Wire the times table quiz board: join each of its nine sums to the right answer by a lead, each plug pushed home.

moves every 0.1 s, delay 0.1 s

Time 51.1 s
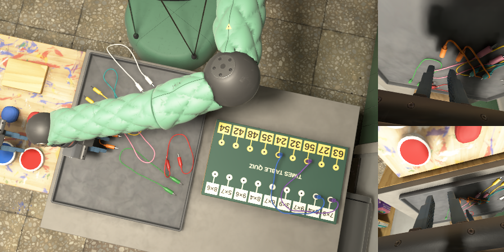C583 R375758267552585488522500598026e288693385 L433768268552585489522500598026e521674299

hold
hold
L502499501
R502498501 L503499501
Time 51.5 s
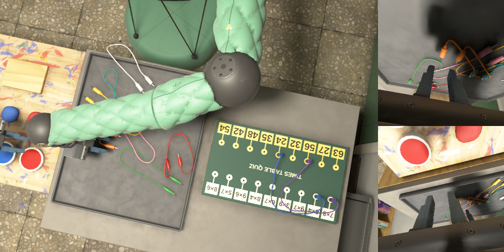C583 R376759267552585488522500598026e288693385 L433768268552585489522500598026e521674299

L503499501
R502498501
hold
hold
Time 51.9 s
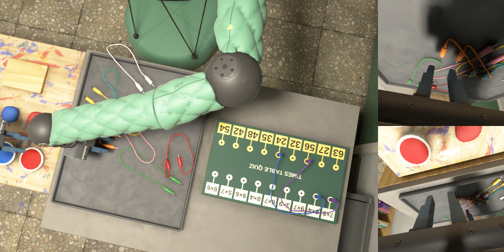C583 R376758267552585488522500598026e289693384 L434769268552585489522500598026e521674299

L501501500500501500500
L501504500
L501512500499501500500
L501519501
L501523501
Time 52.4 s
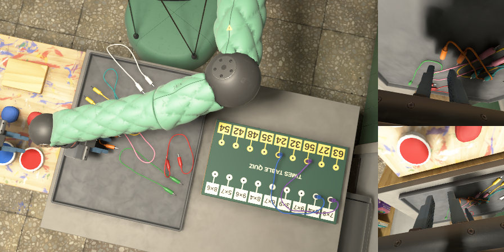C583 R376758267552585488522500598026e289693384 L434771268552585488523500597026e521676299

L501522501
L501516501
L501507501
L501501500
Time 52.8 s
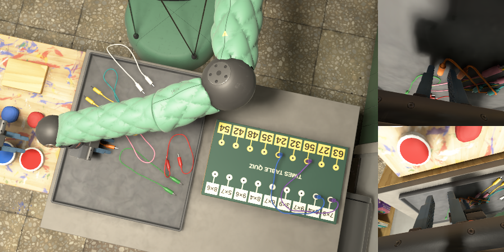C583 R376759267552585488522500598026e289693384 L434781268552585488523500597026e519681298

L501499501
L501499501500500500474
hold
hold
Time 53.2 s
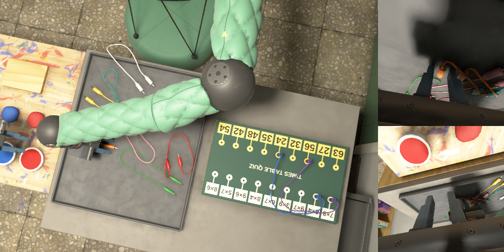C583 R376758267552585488522500598026e289693384 L434781268552585487523500597022e519682298

hold
hold
hold
L501494500
L501487500
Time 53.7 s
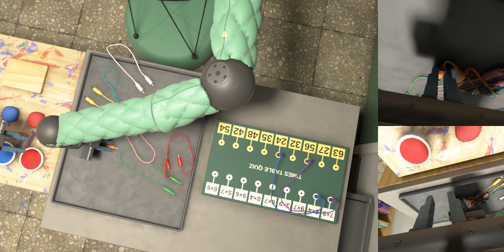C583 R376758267552585488522500598026e289693384 L434781268552585488523500597011e519682298

L501475501500500501500
L502465501501501504500
R503497502 L504468500503502510500
R507498502 L506479498505504518500
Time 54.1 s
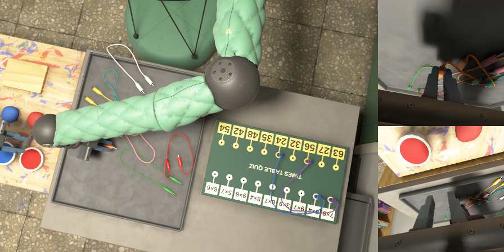C583 R376759267552585488522500598026e289693384 L434773267550586488524500597011e522676299

R521498503 L508488496508506526500
R536498505 L510493495510507531500
R552498509 L512495494512508534500
R561498511e512496471 L512496494513508534500
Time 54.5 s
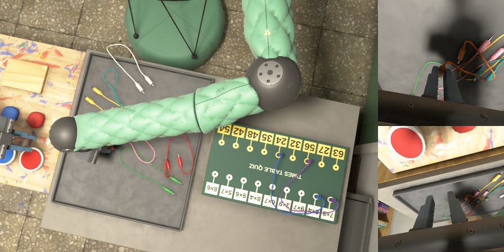C583 R384758268552585488521500598026e290693381 L437766266518598494531500595011e547679298

R566498512e515495466 L511496494515508534500
R567498512e519495461 L511496494515508533500
R566500512e521498459 L511498494515507531500
R566498511e524496457 L510497494515507529500
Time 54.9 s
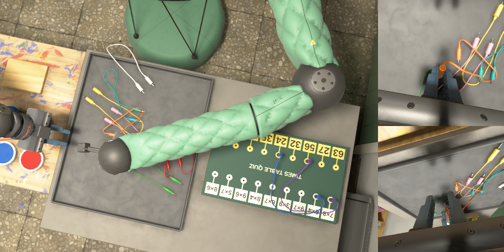C583 R410758273551585488522500598026e295691370 L441765263472595514543500591011e574699302

R557500510e524495461 L508498496511505522500
R544505509 L505500498507503514500
R527513506 L502498500504502507500
R512522504
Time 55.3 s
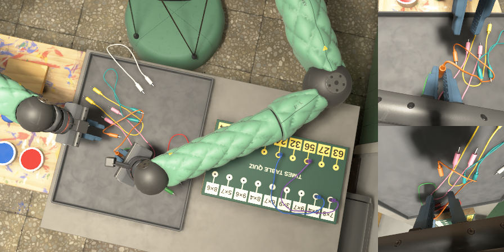C583 R433759277551585488522500598026e304688356 L445764261446578530549501587011e585717307

R503522501 L500499501
R501515501
R502506501
hold
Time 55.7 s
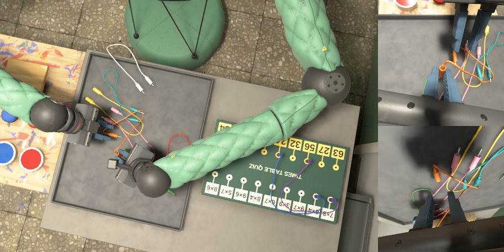C583 R436768277552585488522500598026e306692352 L444764261444577532550500587011e585719307

hold
hold
R500499501
hold
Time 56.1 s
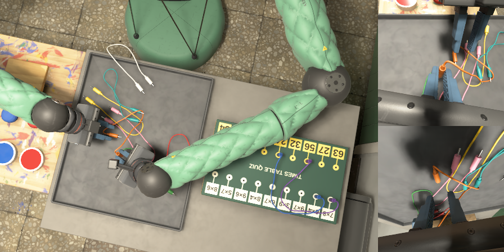C583 R437768277552585488521500598026e306692352 L445764261444577532550500587011e585719307

R500499501 L500499501
R499499501
hold
hold
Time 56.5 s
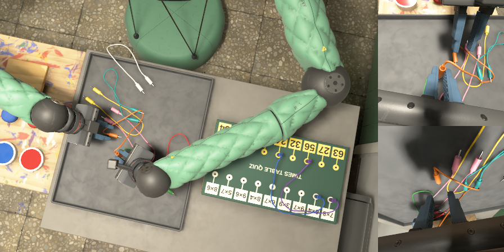C583 R436769277552585488522500598026e306692353 L444765261444577532550500587011e585719307

hold
R502501500500501500491
R503504500500502500500
R502512500
R501520501
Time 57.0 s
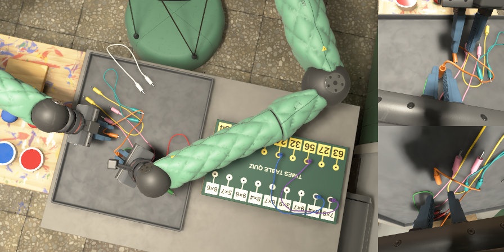C583 R436770277552585488523500597020e306692352 L444765261444577532550500587011e585719307

R501524501e505511492 L500498501
R501522501e506509491
R501515501500500500500
R501508501
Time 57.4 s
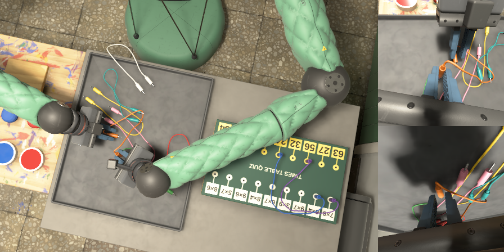C583 R436779277552585488523500597017e307695351 L444764261444577532550500587011e585718307

R501502501
hold
hold
R501500501500500500483
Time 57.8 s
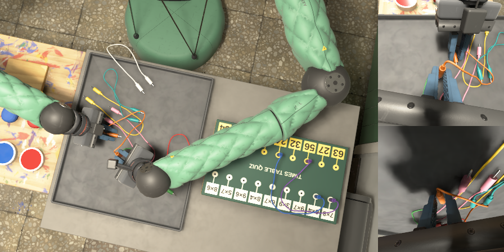C583 R436781277552585488523500597017e307696350 L444765261444577532550500587011e585718307

hold
hold
hold
hold
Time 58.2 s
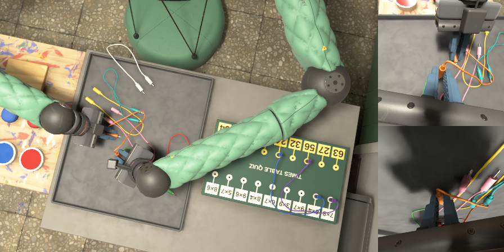C583 R436781277552585488523500597010e307696350 L444765261444577532550500587011e585718307

hold
R501496501 L501495501
R501490501 L502489500
R501474501 L504474493
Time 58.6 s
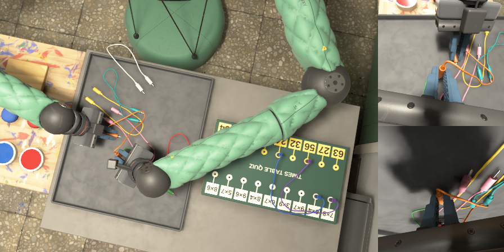C583 R436781277552585488523500597010e307696350 L444764261444577532550500587011e585718307

R501459501 L507459484
R501446501500496502500e501480499 L516446467500499500500e492476494
R501440501501491504500e505476495 L527443452500497501500e492473494
R502435498501483507500e513474486 L544446446501494502500
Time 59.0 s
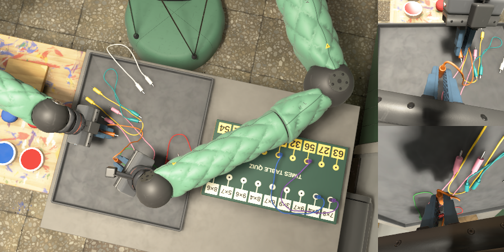C583 R436767277551585489522500598010e306691352 L447750253444577532549500587011e584711306

R503437496501476511500e519474478 L557459452501491502500
R508444493500470513500e530474467 L565474469501489502500
R516456491499467514500e539474459 L563486489501488503500
R529471484497466515500e552477449 L561496505501488503500
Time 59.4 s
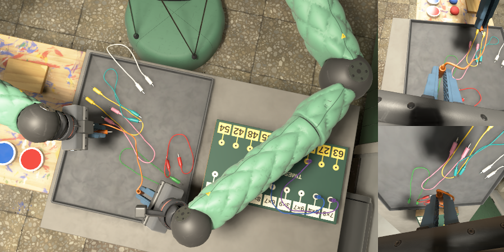C583 R437742275541591503491501600010e312679346 L469732234439575526539500592011e593702309

R542485477495467514500e564481443 L557498513501488503500
R552494472493467513500 L556498517500488502500
R559496470491467513500 L557498518500488503500
R561497470490467512500 L556498518501489503500
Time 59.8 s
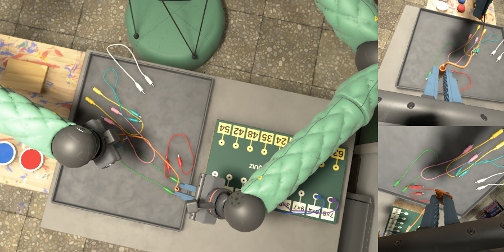C583 R452734266518598512445500584010e335669326 L493732238432572515522500598011e617704323

R562497470489466510500 L557499518501489503500
R559497471487467508500e571494467 L555498516501489503500e539503539
R559497472486467506500e567495473 L554498515500488503500e538501540
R560496473485467505500e564498478 L554498514500488503500e533502541
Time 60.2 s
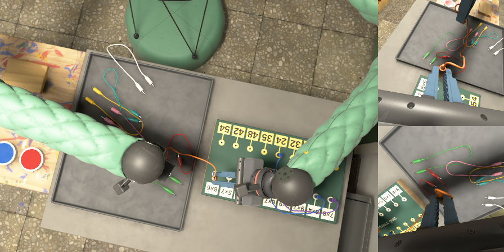C583 R478734254500600501413499549010e365665310 L517732245427569504506500600011e637706341

R559498476485467503500e557503482 L552499512500489502500e529504538
R559498479485467501500 L552498508500488502500e526501537
R560498481485467499500 L552498507500488503500
R561498483484466497500 L553498506500488503500
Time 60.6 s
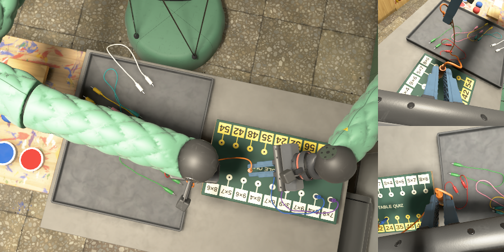C583 R503733244499598481400499504010e387662304 L540732250425566491488500599011e651705360

R561497487484467496500 L552498504500488503500
R559497489485467494500e531518491 L551499502499488502500
R561498492486466493500e530523491 L551498501499488502500
R560498493487466491500e527529491 L551498501499488502500
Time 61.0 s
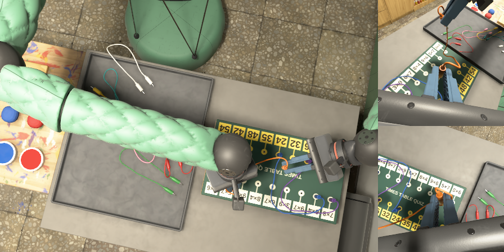C583 R529732238516592464410499457010e401666300 L563732252425562477471500596011e661705377

R561498495489467489500e524536492 L551499501499488503500
R559498495490467487500e527543491 L551499501499488503500
R560499495491466486500 L552499502498488502500
R556500494492468486500 L549500502498489502500
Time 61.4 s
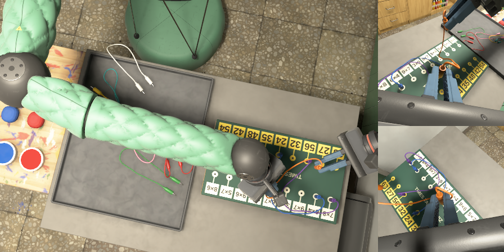C583 R555732236546582466440500420010e410677298 L584732252428559463454500589011e666703392

R553503494494469486500 L547503502499489502500
R545512495496470485500 L541511501499489502500
R536523496497471486500 L532522501498489502500
R524536497498473486500 L521534501498490502500
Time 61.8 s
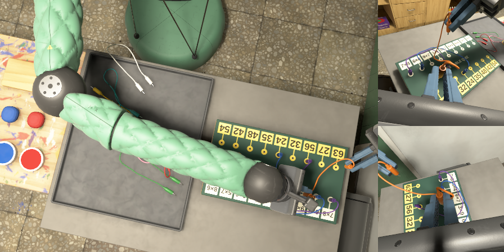C583 R577734233571569487481501402010e423700296 L604734252433556451441500581011e669702403

R513547500500474487500 L512545501498490501500
R503552501501479489500 L505550501499492501500
R499546501501488493500 L500545501
R498534501500494497500 L499533502500498500500
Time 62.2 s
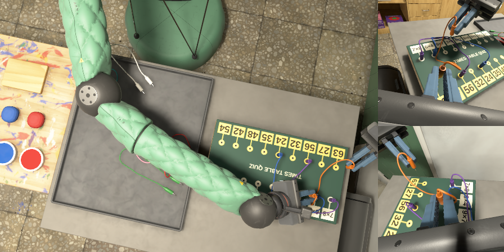C583 R584752232582556515517501402010e437727301 L611753252439553441431500572011e670704408

R499519502 L498519502
R498508502 L499507502
L499501501
hold
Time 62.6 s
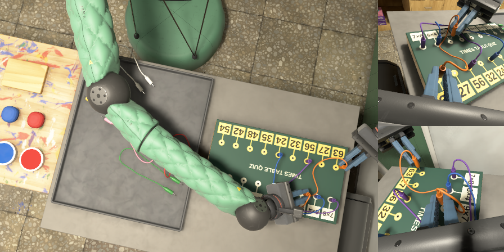C583 R584763233582553519523500403010e440733304 L611763253440553440429500571011e670706407

hold
hold
hold
hold
R498496501 L497496501
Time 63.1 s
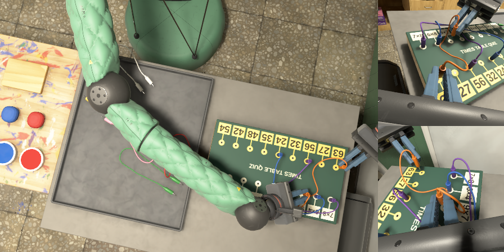C583 R584763233582553519523500403010e440733304 L611763253440553440429500571011e670706407

hold
hold
hold
R499498502
L499498501499500500500
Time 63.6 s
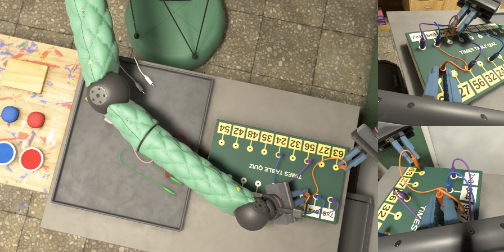C583 R584763232582553519523500403010e440733303 L610763252440553440429500571011e670706407

R498498501 L499499501
R498499501500500499500 L499500501e498501490
R498499501 L499500500
R498501501 L499501500
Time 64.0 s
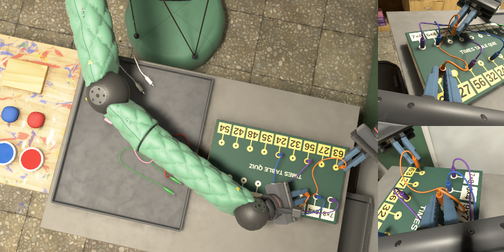C583 R584763233583553519523500403010e440734304 L610763252440553440429500571011e670706407

R498502501 L499504501
R498504501 L499504501
R499504502 L499504501
R499504502 L499504501
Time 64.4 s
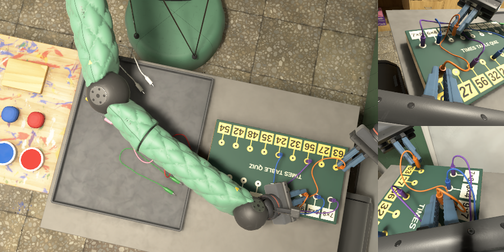C583 R583765232583553519523500403010e440735304 L611765252440553440429500571011e670706406

R499504502 L499504501
R499504501 L499505501
R499506501 L500507501
R499508501 L500507501
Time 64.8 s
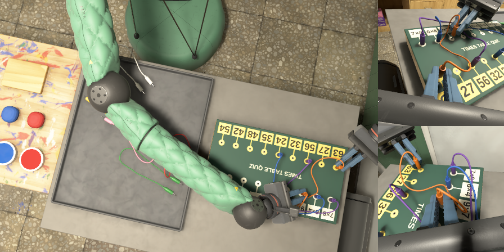C583 R583767233583552519523500403010e440736304 L610767252440552439429500571011e669706406

R498507501 L500506501
R499506501 L500507501
R499508501 L500509501
R499508501 L500509501
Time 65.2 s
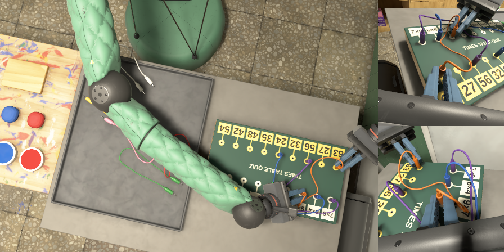C583 R583768233584552519523500403010e441737305 L610769252439551439429500571011e669707406

R499508501 L500506501
L500506501
R498504501
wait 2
R499502501500500501500 L500503501501500499500
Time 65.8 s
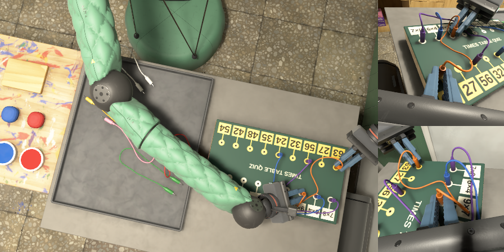C583 R583769233584552519523500403010e442738305 L610769252439551439429500571011e669707405

R499500502500500500500 L499501501500500499500
R499499502 L499500501
R499499502500500500516 L499499501500500500515
R499498502
L499498501
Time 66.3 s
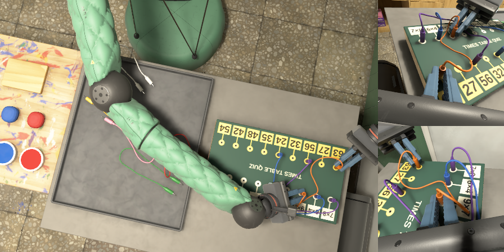C583 R583770233584551519523500403018e441738305 L610770252439551439429500571014e669707406

hold
L499495502
R495495501 L502495504
R490493499 L506493507
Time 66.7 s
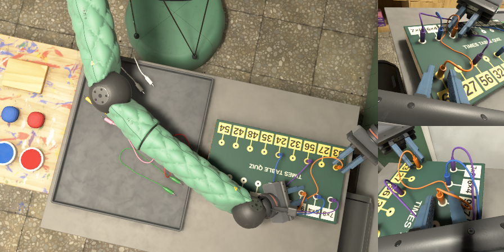C583 R584769233584551520523500403026e440738305 L610769252439551439429500571026e669707406

R481487497 L512487513
R475479496 L516480518
R477469496 L514470517
R484461498 L509461512
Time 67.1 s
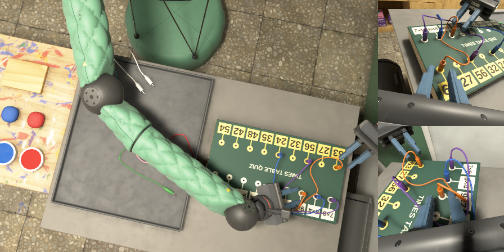C583 R577765231584551519522500403026e434737303 L615765257439551439429500571026e671704412

R490450500500502501500 L504450506
R490442500500505502500 L501442502502502498500
R481444502499512505500 L499443500504504495500
R468452502499520509500 L498451500506507493500
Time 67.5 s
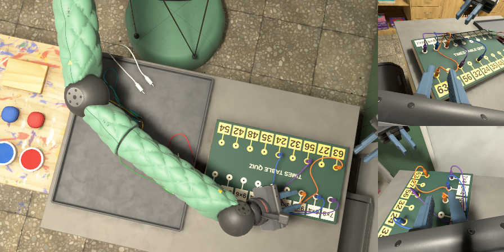C583 R572746230583553516519500402026e426727300 L618746260439552440430500571026e671700417

R457469503500526511500 L496470500508509491500
R452484504501529512500 L496484500509510489500
R448495503503531513500 L490494503508510488500
R449498503505531513500 L482498507508510488500
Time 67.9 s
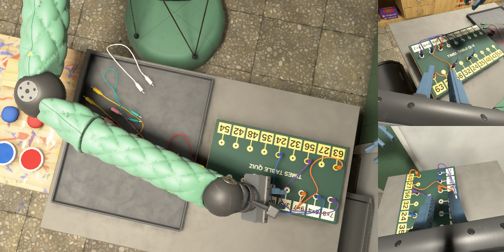C583 R556733231575565488484500401026e402705297 L617732260440565453439500579026e671700411

R446498503507532514500 L467499514508511487500e495501473
R443499503508533514500 L449499521508511486500e493499470
R441499502510534513500 L438498526507511486500
R440499501512535511500 L432500528507511486500
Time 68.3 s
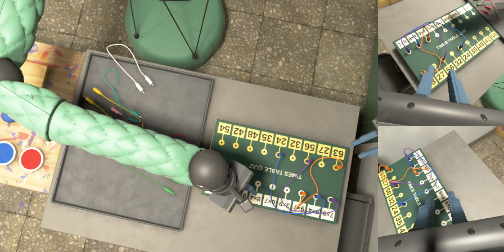C583 R534733231551579465443500418026e389682300 L604732265448580470451501587026e669699402

R440501502513536510500e496476505 L431500529507511485500
R441501504514535509500e496480505 L432500528506511485500
R441500507515534507500e492487505 L432500529506512485500
R440500511516535505500 L431500529505512484500
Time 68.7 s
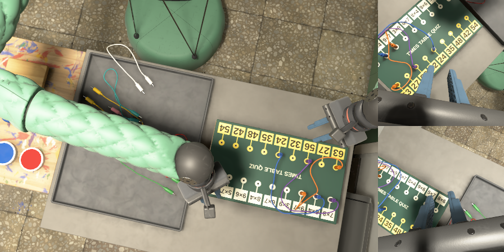C583 R509733231520590461410501456026e382669303 L576733275462591485466501594026e665700389

R439500513517535503500 L429499527504512484500e471496438
R440500516517535501500 L429499524503511484500e466494435
R440501519517535499500 L430500521503511484500e456494429
R443501522517534497500 L430500518502511484500e450495428
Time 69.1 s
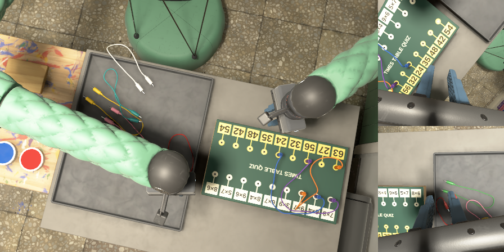C583 R484733235500598478400501505026e372666307 L547733286483598496482501598026e655698365

R442501525517535495500 L429500515502512484500
R444501526515534493500 L431500512501511485500
R445501527514533492500 L431500509500511485500e428488434
R446501527513532490500e450517527 L431500507499511485500e423486440
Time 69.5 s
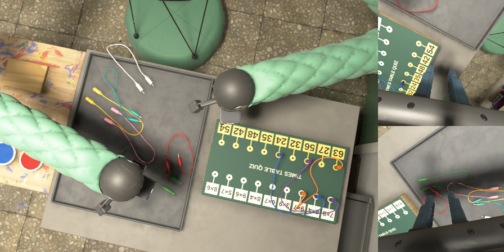C583 R460734244501600499415501553026e354669314 L518734291506600500499501600026e632694335

R446500528511533489500e446516534 L430500506499511485500e418486443
R446499528510533487500e443516540 L430499505498511485500
R446502529509533486500 L431501505497511485500
R448501527507533486500 L432502505497510485500
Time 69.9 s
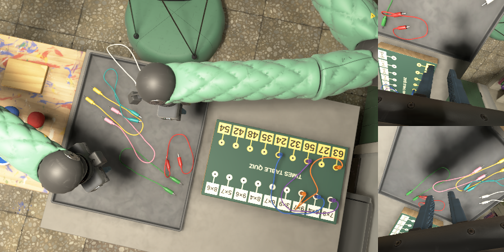C583 R438735255519598510448501586026e329674330 L489735293527596496515500599026e599687312

R453505526505533486500 L435506505496510486500e410485474
R464516522502532486500e456525551 L442517504495511486500e414467484
R476528517501530486500e466525545 L453530504495511486500e416449494
R488538511500525488500e478523531 L470544503495511487500e420441503
